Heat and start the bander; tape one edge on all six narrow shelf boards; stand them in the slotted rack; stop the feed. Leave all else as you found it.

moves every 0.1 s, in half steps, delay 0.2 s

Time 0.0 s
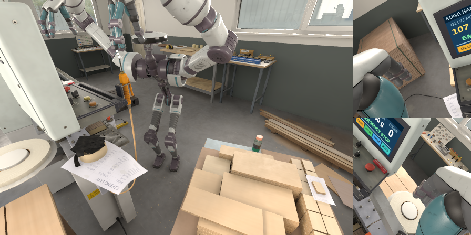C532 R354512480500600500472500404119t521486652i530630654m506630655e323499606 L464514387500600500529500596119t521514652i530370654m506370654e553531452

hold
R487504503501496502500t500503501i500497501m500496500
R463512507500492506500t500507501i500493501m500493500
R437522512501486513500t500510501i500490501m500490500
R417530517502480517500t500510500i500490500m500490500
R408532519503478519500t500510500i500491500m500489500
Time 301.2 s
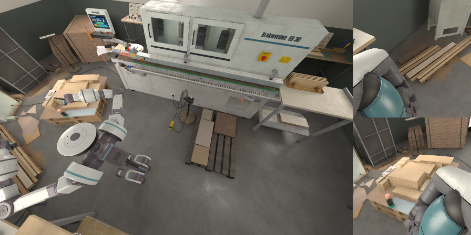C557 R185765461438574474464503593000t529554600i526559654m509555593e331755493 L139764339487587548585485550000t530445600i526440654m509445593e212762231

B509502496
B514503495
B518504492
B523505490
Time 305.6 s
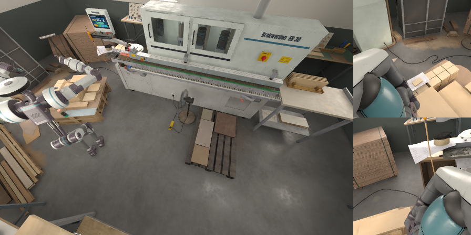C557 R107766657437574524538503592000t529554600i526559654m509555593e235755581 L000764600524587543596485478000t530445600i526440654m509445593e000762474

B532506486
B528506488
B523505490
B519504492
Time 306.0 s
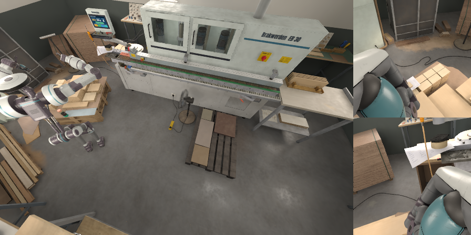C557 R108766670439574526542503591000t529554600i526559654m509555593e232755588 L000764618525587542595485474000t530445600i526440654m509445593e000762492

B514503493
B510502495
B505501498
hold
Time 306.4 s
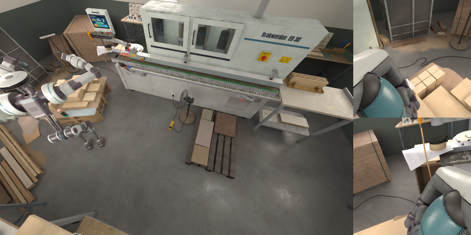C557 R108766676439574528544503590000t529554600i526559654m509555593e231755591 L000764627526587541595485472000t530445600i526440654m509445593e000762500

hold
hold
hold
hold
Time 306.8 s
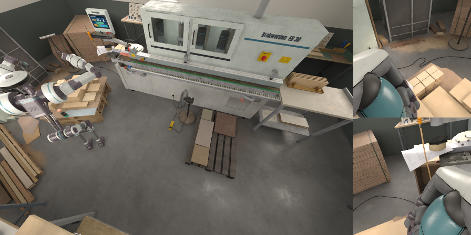C557 R108765677439574528544503590000t529554600i526559654m509555593e231755591 L000764627526587542595485471000t530445600i526440654m509445593e000762501

R495524488500502500500 L494526492500502500500
R490548469 L486552482500504500500
R486574453500504500500 L477580471500504500500
R482586446500506500500e507524493 L474590466500506500500e480538436
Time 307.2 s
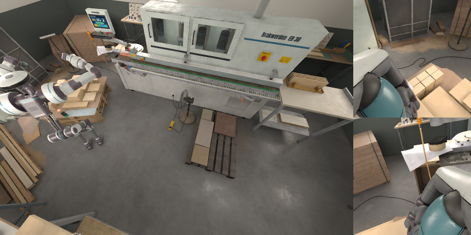C557 R108768675439574528545503589000t529554600i526559654m509555593e232757591 L000767626527587541594485471000t530445600i526440654m509445593e000765497

R480596442500506500500 L475600464500506500500e481538429
R481596440500506500500 L475600464501506499500e483538429
R483596441499506499500 L474602463501506499500e488538433
R483596441499506499500 L471604463500506500500e489534431
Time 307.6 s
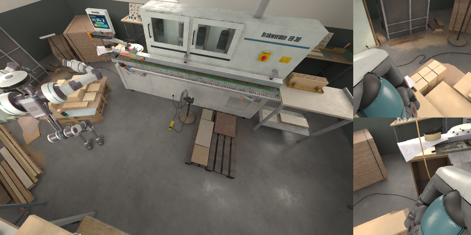C557 R104786664440574531548502588000t529554600i526559654m509555593e233762589 L000786620528587540593485467000t530445600i526440654m509445593e000773484

R483594441 L473602465500508500500e491528433
R483596441500504500500 L473602465499508499500e494526438
R483596441500506500500 L474602463500506500500e497528441
R480596442500506500500 L474600466500506500500e497524441
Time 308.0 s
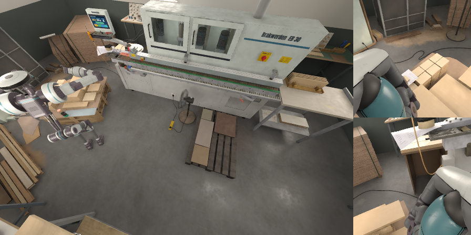C557 R101806652442574533551502586000t529554600i526559654m509555593e231770589 L000807612530587539591485462000t530445600i526440654m509445593e000779471

R480596442500506500500 L474602463500506500500e499520445
R483594441499506499500 L473602465501506499500e500518449
R483594441499506499500 L473602465501506499500e502518453
R483596441500506500500 L473602465500506500500e503518457
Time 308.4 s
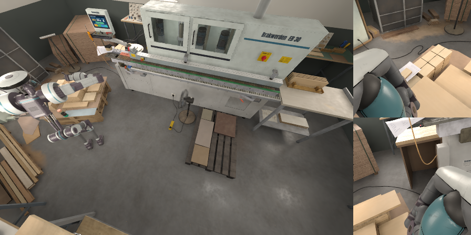C557 R097825639443574536555502584000t529554600i526559654m509555593e226780590 L000828605532587537590485458000t530445600i526440654m509445593e000784459

R481596440500506500500 L474600463500506500500e504516460
R480596442500506500500 L475602464500506500500e504516463
R481596443500506500500 L474602463500506500500e505518467
R483596441500506500500 L473600465500506500500e506518473
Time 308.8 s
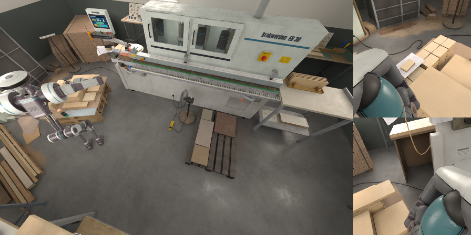C557 R094845627445574538559503581000t529554600i526559654m509555593e219793590 L000850598534587536588484454000t530445600i526440654m509445593e000787451

R481594440500506500500 L474602463500506500500e507520477
R481596440499506499500 L475602464500506500500e507520480
R481594440500506500500e469592456 L473600465501506499500e509522484
R483594441500506500500e479616427 L473602465501506499500e509524487
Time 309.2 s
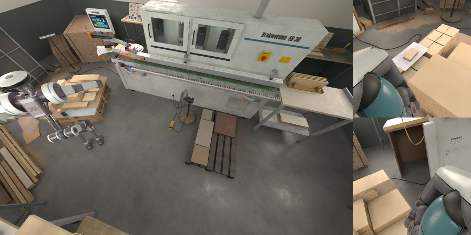C557 R090865615446574540562503579000t529554600i526559654m509555593e210807587 L000871590536587534585484450000t530445600i526440654m509445593e000791446

R484596440500506500500e485624406 L475600464501506501500e511526491
R483596441500506500500e485618397 L478592467501506501500
R483594441500506500500e484610389 L480574474
R484588446501506501500e484600386 L485556481500502500500
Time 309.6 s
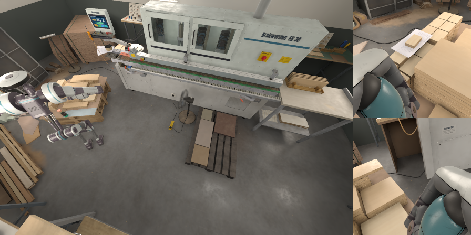C557 R086884603448575542565503576000t529554600i526559654m509555593e206830570 L000892583537587532583485446000t530445600i526440654m509445593e000796445

R489570455e488578400 L492526490
R491552468501504501500e490554424 L498510496
R496526486e494526459
R498510496e498510485 L500500500
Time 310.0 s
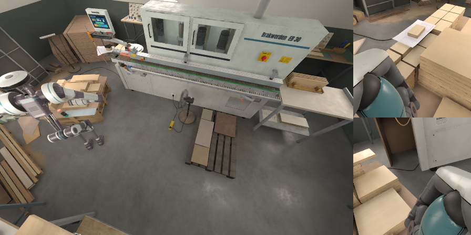C557 R083901592449574543567503574000t529554600i526559654m509555593e203847550 L000901580538587532582484445000t530445600i526440654m509445593e000798445

hold
hold
R496520513501498499500 L501520514
R493544526501496499500 L501544528499498501500
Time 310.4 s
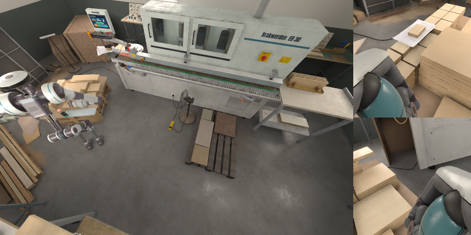C557 R083903591450574544568503573000t529554600i526559654m509555593e203848548 L000901580538587532582484445000t530445600i526440654m509445593e000798445

R491568540e482504505 L502570545
R488578549 L497580554
R489586552e471522479 L499586558
R490588553e467526473 L499588558
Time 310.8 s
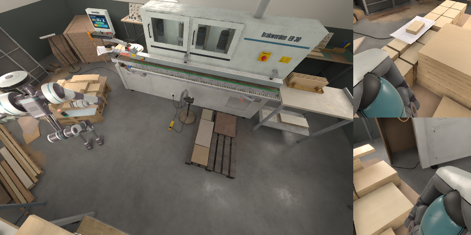C557 R081913597449574544567502574000t529554600i526559654m509555593e199849549 L000911586538587532582484446000t530445600i526440654m509445593e000807455

R491588551e461528468 L499586558501500501500
R490586553e457526470 L496586558
R491584543e454522480 L497586551
R491578537e452522478 L499582543
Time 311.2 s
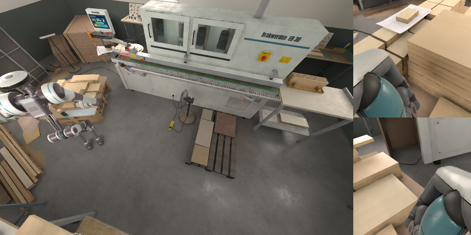C557 R079932608449574544567502574000t529554600i526559654m509555593e191855543 L000929598538587532582484445000t530445600i526440654m509445593e000818473

R494570524e456524468 L501572528
R495562512 L502562518
R494552503500502500500 L500554508
R493542502e466514478 L503546506
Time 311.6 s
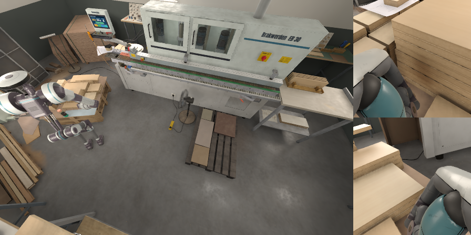C557 R077947615449574543567502574000t529554600i526559654m509555593e182859538 L000945606538587532582484445000t530445600i526440654m509445593e000824489

R484528497e469518469 L513528504
R477510496e470514476 L523510504e507506504
R473498494 L526502501e501506490
R474498493 L526500501e501508484
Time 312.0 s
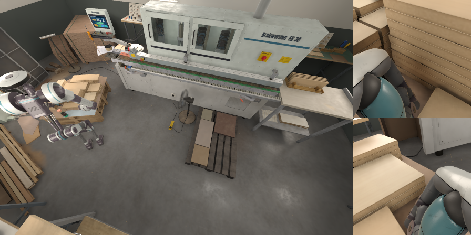C557 R075955615449574544567502574000t529554600i526559654m509555593e176862533 L000953607538587532582484445000t530445600i526440654m509445593e000827494

R473500492 L530504500i500504499e502514480
R468500490i501495499 L533504500e503514481
R467502492 L536506502i501507498e506514484
R467502492i501492498 L536508502e508514488
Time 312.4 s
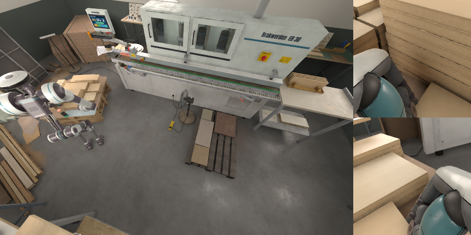C557 R072955614450575544568501573000t530555600i525567656m509555593e173863532 L000952606536587532583485446000t530445600i524431656m509445593e000828490

R471502493i502487497 L533510505i502514496e507510495
R474502496i503483496 Li503518495e506506503
Ri503480495 Li503521494
Ri504478494 Li504523494
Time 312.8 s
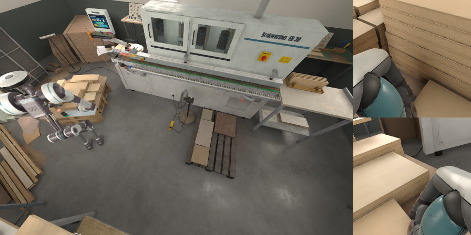C557 R070955613451575545569501573000t530555600i523576657m509555593e171863532 L000952605536588533584486447000t530445600i523424658m509445593e000830487

R476498497i504477493 L527506506i504525493
R478482494i504475492 L526490504i504526492
R481460491i505473492 L526468501i505527492
R481430488i505471491e531494504 L524436497i505529491
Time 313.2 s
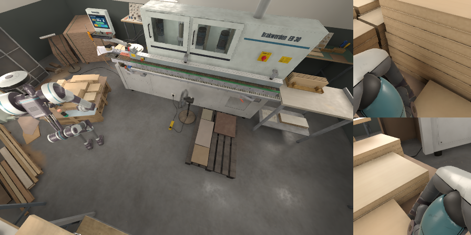C557 R070955613452575545569501573000t530555600i523575657m509555593e172863532 L000952605535588532584486447000t530445600i523425657m509445593e000829486

R481406483i505470490e537492507 L525408493i505530490
R478388483i504470489e539490508 L529394494i504530490
R478380486i505471489e536490511 L534388498i504528489
R484378499499492504500i505470488e538486518 L543386503501504496500i504529489
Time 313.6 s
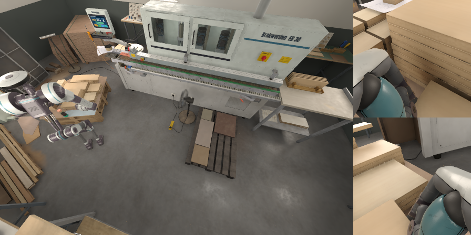C557 R071941611452575545569501572000t530555600i524571657m509555593e181862532 L000938603535588532584486448000t530445600i526430656m509445593e000823474

R492384509499490504500i504468487e541482526 L556390507503502494500i505530488
R500408518502488504500i505468487e540478530 L566414511503500494500i506530487
R503432521502488504500i506467486e536478529 L569440511500500494500i506531486
R506446524502488504500i507465485e534478528 L572456513500500494500i507532485
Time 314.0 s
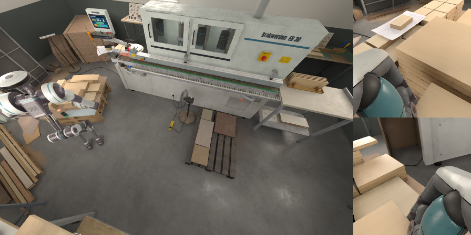C557 R074918612451575544568501574000t530555600i524570656m509555593e191858536 L000915602534588533585487449000t530445600i525434655m509445593e000815464

R506446527499488504500e537476531 L574454513503498494500i507533484
R518436537499484504500i507465485e552464538 L589442515503496494500
R527424548500482506500e562452545 L602430519501494496500i507534484
R525430544502482504500i507465485 L599436519501494496500
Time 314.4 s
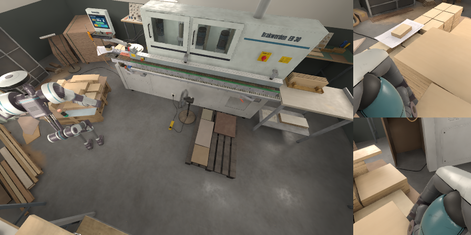C557 R081908618449575541564501577000t530555600i524568656m509555593e201852542 L000905602532588535588486454000t530445600i525435655m509445593e000814462

R511448529499484504500i507465484 L586454515503496494500i507535483
R492470509i507465484 L563478511
R477484498i507465483 L547492510i508535483
Ri507464483 L539498511501506496500i508536482
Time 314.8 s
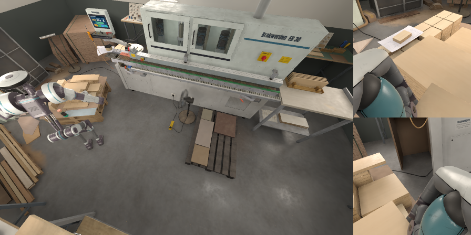C557 R091896628446575537558501581000t530555600i525566655m509555593e212844548 L000893604530588537591486460000t530445600i525435655m509445593e000814462

hold
Ri507464483
L540500512
Ri507465483 Li508537481
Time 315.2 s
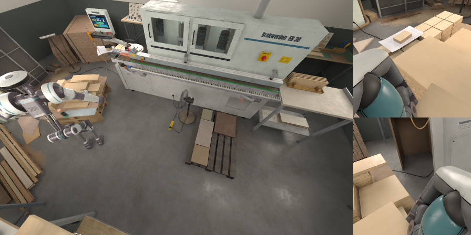C557 R091895628446575537558501582000t530555600i525564655m509555593e212844548 L000893603529588537591486460000t530445600i525435655m509445593e000814462

B500499499
B503496497
Ri507465482 B506492493
Ri507465481 B510488488
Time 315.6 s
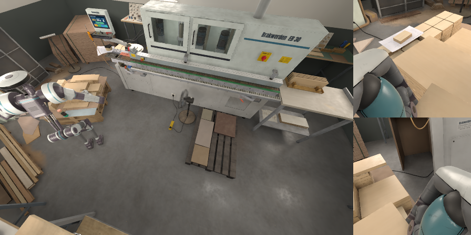C557 R092895629446575537558501582000t530554600i525562654m509555593e213844548 L000893604529588537591486460000t530445600i525435655m509445593e000814463

Ri507466482 Li508538480 B513484483
Ri507466481 Li508538480 B516480480
B519476477
Ri508465481 B521473473
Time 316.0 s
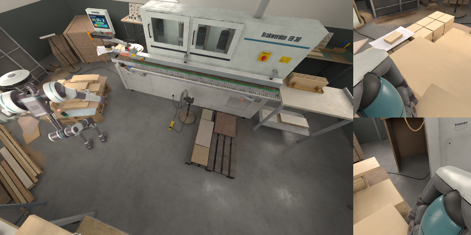C557 R101895636447575539561501579000t530554600i525561654m509555593e221844551 L000893615531588536589486457000t530445600i525435655m509445593e000814477

B524470470
B526467467
B528464465
B529462463
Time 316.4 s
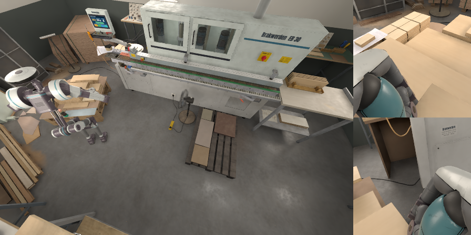C557 R123895650450575543567501574000t530555600i525562654m509555593e236844556 L008893638534588533586486450000t530445600i525435655m509445593e000814503

Li508538479 B530461462
B531460460
Ri508464480 Li508538480 B531459459
Li508537481 B532458459
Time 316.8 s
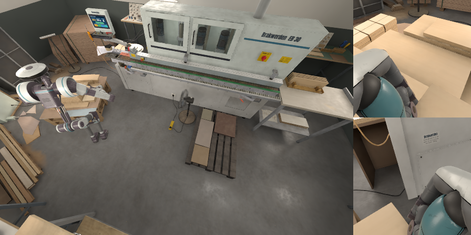C557 R154895666455575548574501567000t530555600i525562654m509555593e257844561 L038893667537588529580486441000t530445600i525435655m509445593e000814537

B532458460
B531459460
B530460461
B529462463
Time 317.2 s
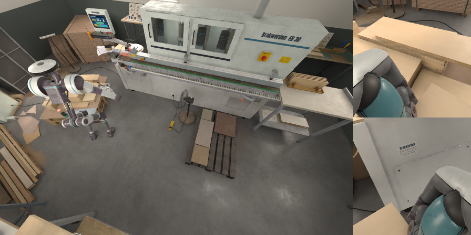C557 R189895680461575553582501558000t530555600i525562654m509555593e279844564 L075893695540588525572486432000t530445600i525434655m509445593e017814570

B528464465
B526467467
B524469469
B522472472
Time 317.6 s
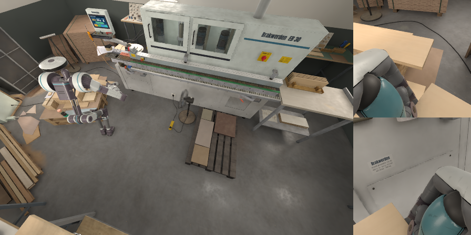C557 R223895689467575557587502549000t530555600i525562654m509555593e299844564 L110893716542588520565486425000t530445600i525434655m509445593e039814597

B519476476
B516480480
B514483483
B511487487
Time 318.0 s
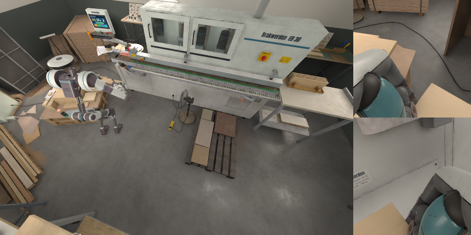C557 R248895693471575559591502542000t530555600i525562654m509555593e313844562 L137893728544588517559486420000t530445600i525434655m509445593e056814614

B507491491
B503495495
hold
hold
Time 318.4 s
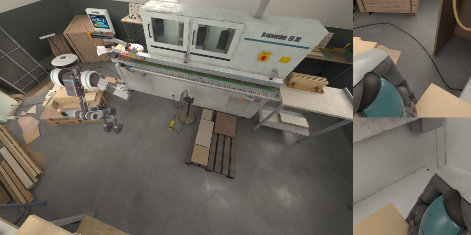C557 R259895694473575560592502539000t530555600i525562654m509555593e318844561 L150893733544588515556486418000t530445600i525434655m509445593e063814621

hold
hold
hold
hold
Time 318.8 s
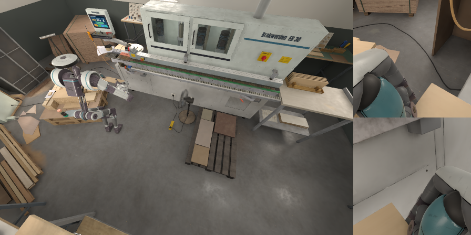C557 R259895694474575561592501538000t530555600i525562654m509555593e318844561 L150893733545588516556486418000t530445600i525434655m509445593e063814621

hold
R466470507503498503500 L539472489500510494500
R466442507503500503500 L539442492500512494500
R468410509502500504500e499494526 L538410494
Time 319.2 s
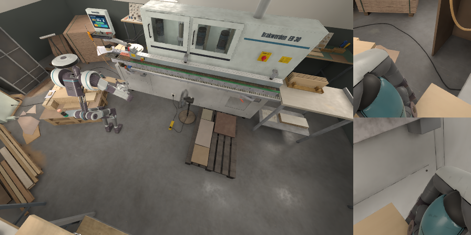C557 R259895694474575561592501538000t530555600i525562654m509555593e318844561 L150893733545588515556486418000t530445600i525434655m509445593e063813621

R471396509e507486534 L541400491
R471384511e509484538 L541390491e487460518
R469388510e506486538 L541388491497508494500e488460519
R469384510e502486542 L539386492e491462519
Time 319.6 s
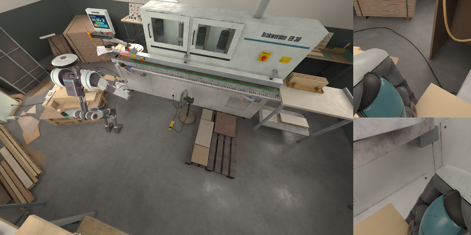C557 R259877694476575562594501535000t530555600i525562654m509555593e321840565 L150875734545588515554487417000t530445600i525434655m509445593e058806623

R471384509e500486545 L541388491e495464520
R471384509e498486550 L541388491e497466521
R469384510e496484555 L541386491e500466521
R469386510e493484558 L539386489e501468523
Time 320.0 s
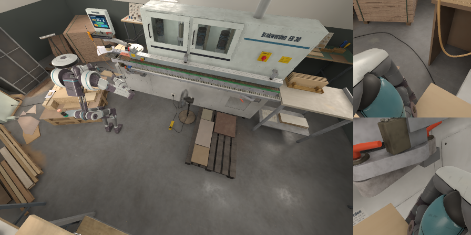C557 R259854695476575562594501535000t530555600i525562654m509555593e324836572 L151852735545588515554486417000t530445600i525434656m509445593e055797625

R471384511e490482561 L539386492e504466525
R472388510e489482566 L541388491e507468528
R474386514501492501500e488478570 L539386492498506496500e511468529
R475388518e485474573 L539388492e514470532
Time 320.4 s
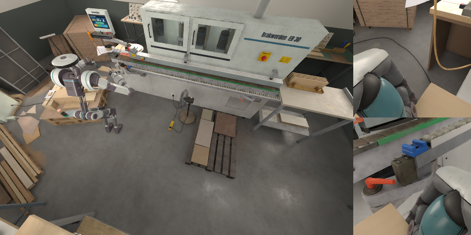C557 R259831696476575562594501535000t530555600i525562654m509555593e325831582 L151829736545588514554486417000t530445600i525433656m509445593e054789629

R480390528500490503500e486468576 L542392498498504496500e520472537
R487406547e484466574 L550406516e535478548
R497426572e485466570 L560426541e553486561
R505460593501492501500e483474558 L569460567500506497500e570498569
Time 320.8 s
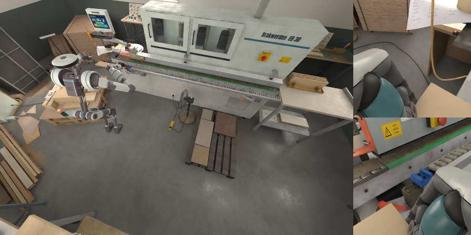C557 R260808700474575561593502537000t530555600i525562654m509555593e325824594 L152806737545588515555486418000t530445600i525433656m509445593e057782635

R510490606e483484546 L575492584e580506569
R513508608e481488539 L580510591e586510569
R511508610e478488539 L580508593e590506565
R510510609e474488541 L579510592e592504562
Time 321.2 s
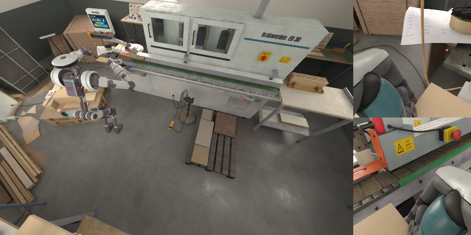C557 R268801718474575560593502538000t530555600i525562654m509555593e323819603 L158799754545588515556485418000t530445600i525433656m509445593e070781648

R510512609e471488544 L577510591e594500557
R510516609e470488545 L573516592e595498556
R508518607e468488547 L569516594e596494552
R505520596e467490543 L564518584e592492545
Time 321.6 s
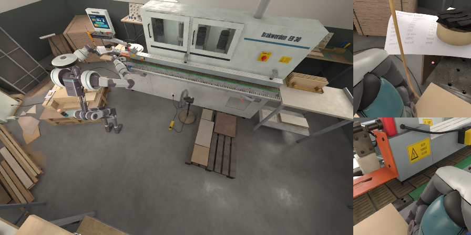C557 R276804739474575560592502538000t530555600i525561654m509555593e320815611 L167802775545588514556485418000t530445600i525433656m509445593e088780659

R500520584e468492539 L559518572i508538480e584492535
R495520563e473496527 L550518553i508538480
R491520543i507467481e480500519 L537518533
R494514522e492502506 L504510520
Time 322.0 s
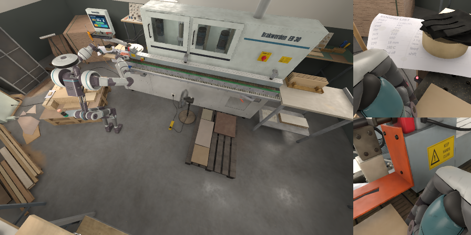C557 R283808757473575560592502539000t530554600i526558653m509555593e315813617 L172807793545588514555484418000t530445600i525437655m509445593e103778667

R502506507 L477496511i507534481
R503498500 L472470501i507530482
R504498496i505476483 L488452486i506525483
Rt500502499i504481487 L520458454t500497499i502509495
